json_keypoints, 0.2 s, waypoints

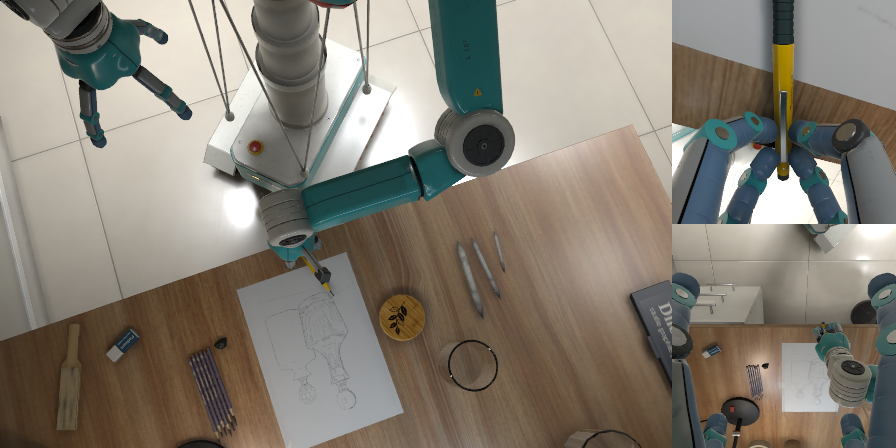R 415 51 408, 0 0 -100, 0 100 0, 126, tips 0 -73 123, 72 0 123, 0 72 123, -72 0 123. L 447 254 13, 1 -1 -100, 95 30 1, 13, tips 0 13 123, 14 0 123, 0 -14 122, -13 0 123. Camera 582 402 1027, -19 -9 -98, -43 90 0
{"right": {"points": [415.6, 51.3, 527.8, 415.5, -21.7, 407.7, 415.3, 124.4, 407.8], "thumb": [0.0, -72.5, 123.2], "index": [72.4, 0.0, 123.3], "middle": [0.0, 72.4, 123.3], "ring": [-72.4, 0.0, 123.3]}, "left": {"points": [446.4, 255.0, 132.5, 463.2, 259.4, 12.6, 431.4, 249.3, 12.4], "thumb": [0.0, 12.9, 122.5], "index": [14.3, 0.0, 122.6], "middle": [0.0, -13.8, 122.1], "ring": [-12.9, 0.0, 122.8]}}

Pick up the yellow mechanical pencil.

{"right": {"points": [415.7, 51.5, 527.5, 415.7, -18.0, 407.5, 415.5, 121.0, 407.5], "thumb": [0.0, -60.5, 128.2], "index": [65.4, 0.0, 126.3], "middle": [0.0, 65.4, 126.3], "ring": [-65.4, 0.0, 126.3]}, "left": {"points": [446.4, 255.5, 131.1, 455.8, 257.7, 11.1, 436.7, 251.8, 11.1], "thumb": [0.0, 8.6, 120.5], "index": [6.5, 0.0, 118.9], "middle": [0.0, -8.0, 120.1], "ring": [-5.5, 0.0, 119.2]}}
